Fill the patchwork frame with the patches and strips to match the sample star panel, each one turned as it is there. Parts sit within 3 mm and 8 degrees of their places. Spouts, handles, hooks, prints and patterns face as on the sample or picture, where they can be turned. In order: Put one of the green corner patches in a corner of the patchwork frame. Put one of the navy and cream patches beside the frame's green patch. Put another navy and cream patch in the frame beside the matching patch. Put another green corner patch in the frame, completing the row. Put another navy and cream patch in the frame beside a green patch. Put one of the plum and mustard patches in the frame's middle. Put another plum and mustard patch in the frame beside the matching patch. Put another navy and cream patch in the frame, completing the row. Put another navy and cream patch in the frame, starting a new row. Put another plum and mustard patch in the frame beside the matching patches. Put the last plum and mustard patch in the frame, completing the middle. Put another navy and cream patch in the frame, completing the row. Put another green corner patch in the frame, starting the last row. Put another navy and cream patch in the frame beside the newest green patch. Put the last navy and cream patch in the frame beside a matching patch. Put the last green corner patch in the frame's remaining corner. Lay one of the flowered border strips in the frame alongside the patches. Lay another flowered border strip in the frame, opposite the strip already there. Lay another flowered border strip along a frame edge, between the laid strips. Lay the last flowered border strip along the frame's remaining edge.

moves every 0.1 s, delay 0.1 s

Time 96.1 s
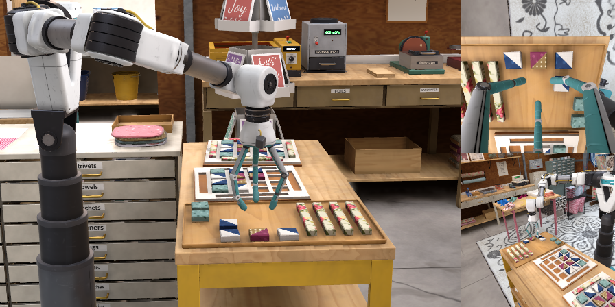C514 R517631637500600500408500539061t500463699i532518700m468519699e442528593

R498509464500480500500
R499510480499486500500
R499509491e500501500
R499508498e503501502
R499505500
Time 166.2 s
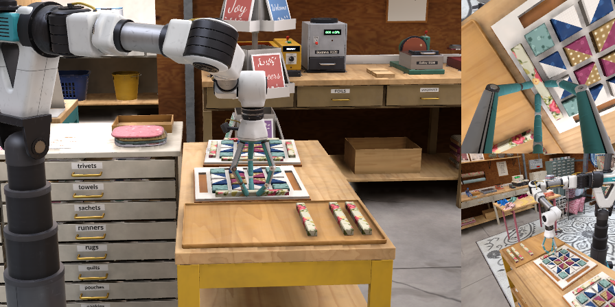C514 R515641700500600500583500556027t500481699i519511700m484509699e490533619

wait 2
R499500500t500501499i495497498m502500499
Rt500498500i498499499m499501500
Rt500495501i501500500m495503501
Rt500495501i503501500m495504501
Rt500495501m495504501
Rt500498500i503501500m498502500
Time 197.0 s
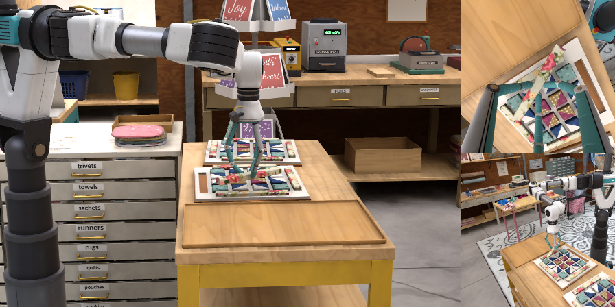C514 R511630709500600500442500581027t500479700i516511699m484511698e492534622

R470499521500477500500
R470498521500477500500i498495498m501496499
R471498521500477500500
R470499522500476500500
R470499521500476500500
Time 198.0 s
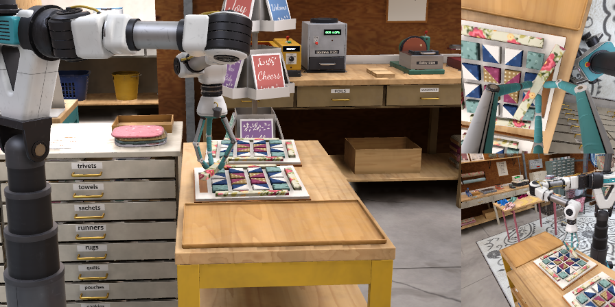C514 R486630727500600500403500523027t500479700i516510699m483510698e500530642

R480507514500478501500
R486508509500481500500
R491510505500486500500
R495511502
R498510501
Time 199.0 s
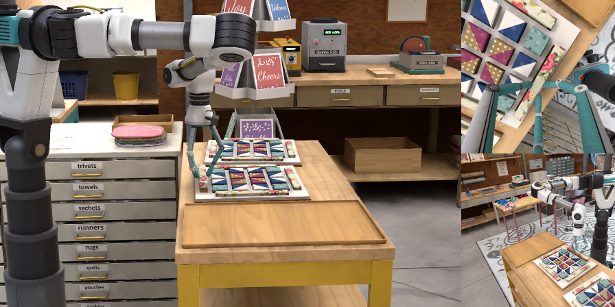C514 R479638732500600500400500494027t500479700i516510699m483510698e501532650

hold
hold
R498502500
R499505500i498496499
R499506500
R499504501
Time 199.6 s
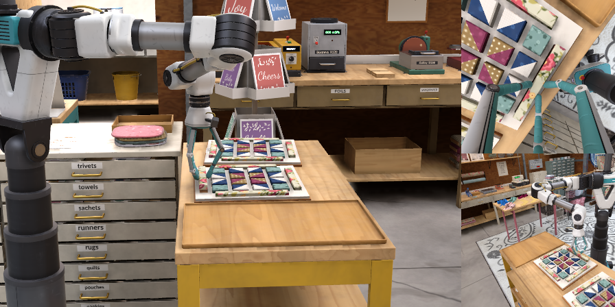C514 R479640732500600500400500494027t500479700i516510699m483510698e501533650

R498501500
R497500499
Ri496497499m503498499
R499499499
hold
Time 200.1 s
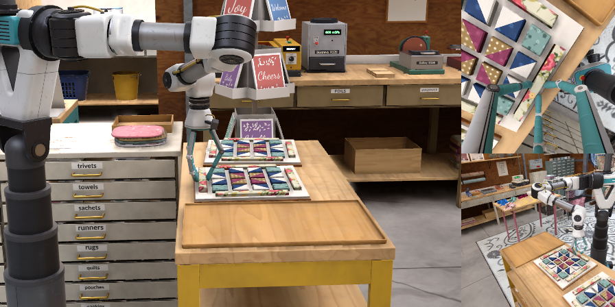C514 R479640732500600500400500494027t500479700i516511699m484511698e501533650

hold
R499499501
hold
Ri497496499m502496499
hold
hold
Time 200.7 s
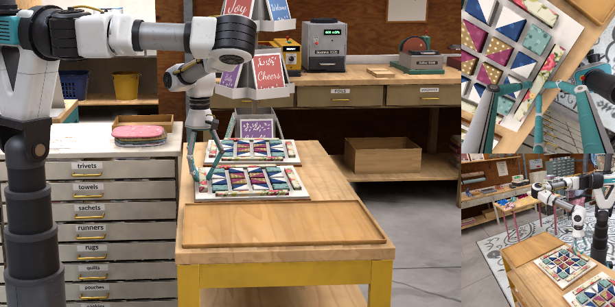C514 R479640732500600500400500494027t500480700i516511699m484511698e501533651

R499500499
Rm502497499
R498501500
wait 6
R498499499
hold
R499499499
hold
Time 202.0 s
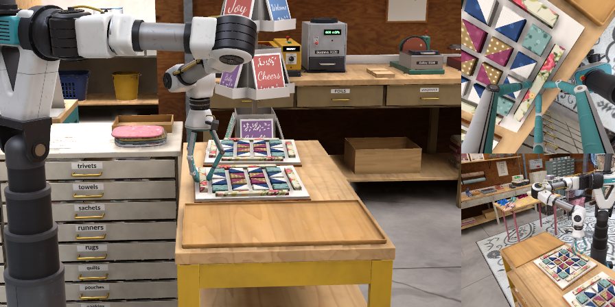C514 R479641732500600500400500494026t500479700i516510699m484511698e501533650

R498500499
hold
hold
hold
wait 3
R498497500
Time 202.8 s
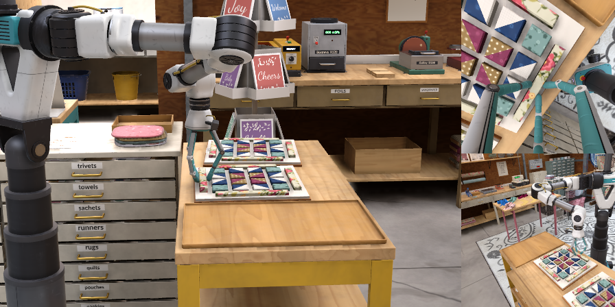C514 R479641732500600500400500494026t500479700i515510698m484510698e501533650

R498496500
R499494500
R499493500
hold
hold
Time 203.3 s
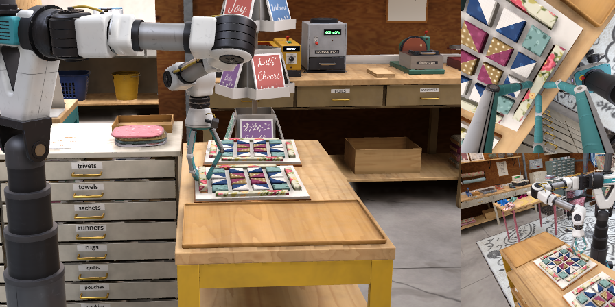C514 R479639732500600500400500494026t500479700i515510699m484511698e501533650

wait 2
R498500500500499499500
R498501500
R499502501
hold
R499501500
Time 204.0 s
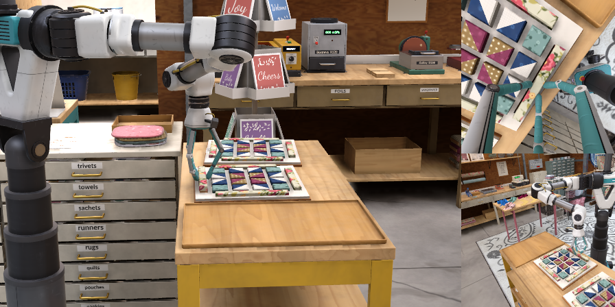C514 R479640732500600500400500493026t500479700i515510699m484511698e501533650

R497500499
R497500499
hold
R499499500
hold
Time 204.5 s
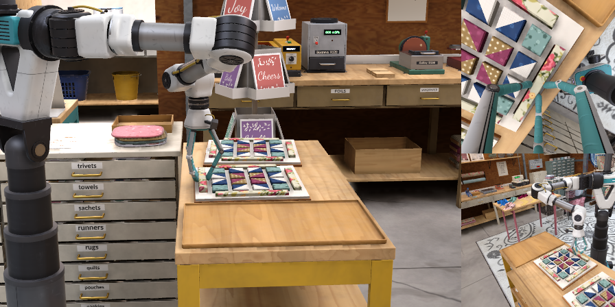C514 R479640732500600500400500493026t500479700i515510699m484511698e501533650

hold
R500499500
R500500500
R499500500
R497500500
R497500500
R498500500
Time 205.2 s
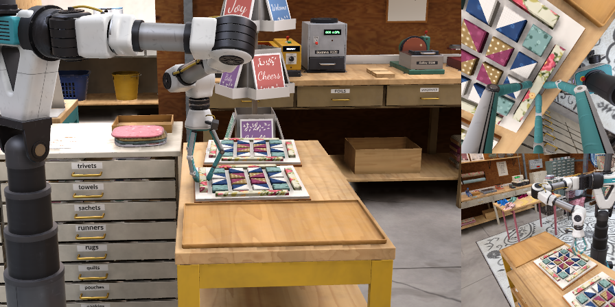C514 R479641732501600500400500493026t500479700i515510699m484510698e501534650

hold
hold
hold
Rt500503499i499499500m501499500
R498500500t500501500i500500501m500500501
Rt500499500i501500500m499501500
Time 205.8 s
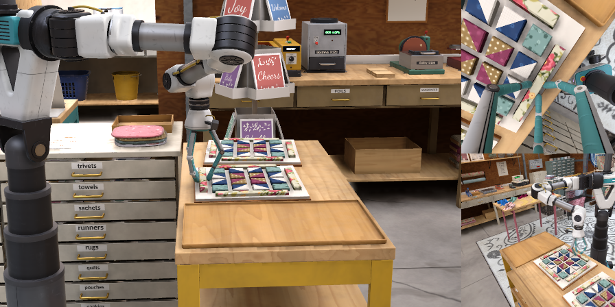C514 R479641732500600500400500493027t500478700i515511699m484511698e501534651

Rt500499500i502501500m498501500
Rt500498500i503501500m497501500
Rt500498500i503502500
R499498500m499500500
R499495500m501500500e500495497
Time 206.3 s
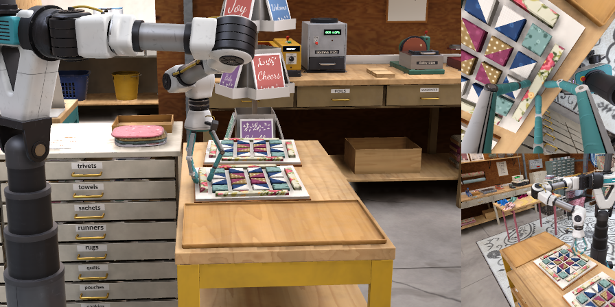C514 R479641732500600500400500493034t500475700i519512699m481512698e501534651

R499485500i501500500m499500500
R499472500i502500501m498501501
R499458500t500500499m497501501
R499451498t500498499i503501500m496501501
R501453494500500500500t500493500i507503500m492504501
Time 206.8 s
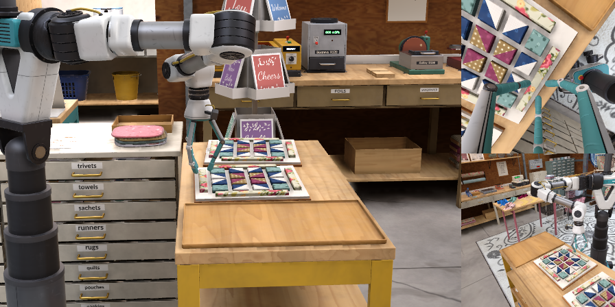C514 R479629732501600500400501493037t500474699i521513700m479512699e501529647

R503459489t500488500i512506500m488506500e493488477
R505466483t500485500i514508500m486508500
R506470478t500484500i515509500m485509500
R507476475t500483500i515509500m485509500
R508480475t500483500i515509500m485509500
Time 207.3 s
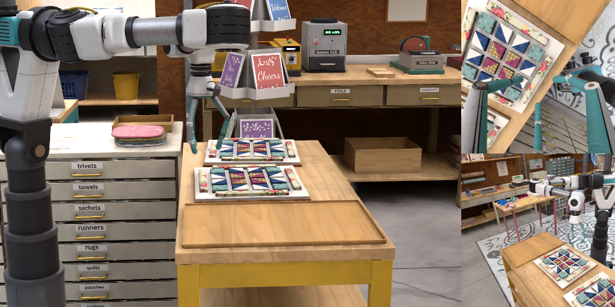C514 R482614724500600500400500493086t500450700i542525700m457525700e497526635

R508484477t500488500i511506500
R506488480
R504492486m498501500
R502495492
R500497497
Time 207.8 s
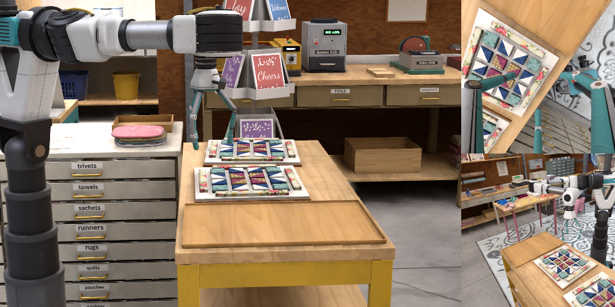C514 R485610717500600500400500493110t500439700i553531700m447530700e493528626

hold
hold
hold
hold
hold
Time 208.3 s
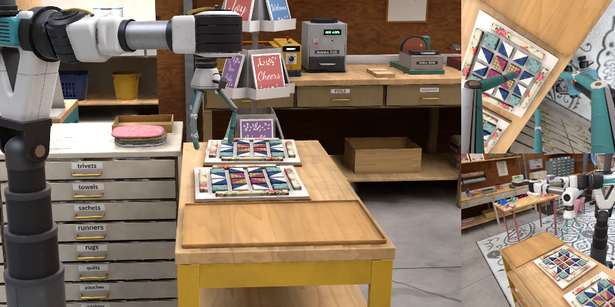C514 R485609716500600500400500493110t500439700i553531700m447530700e493528626

hold
hold
hold
hold
hold
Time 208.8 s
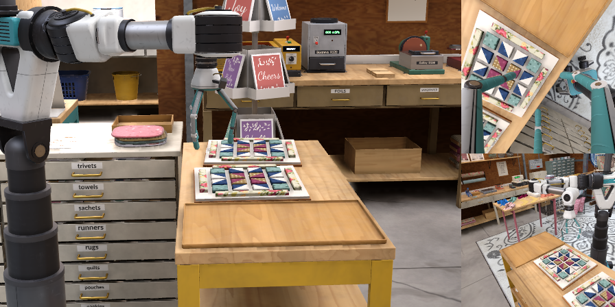C514 R485609716500600500400500493110t500439700i553531700m447530700e493528626

done
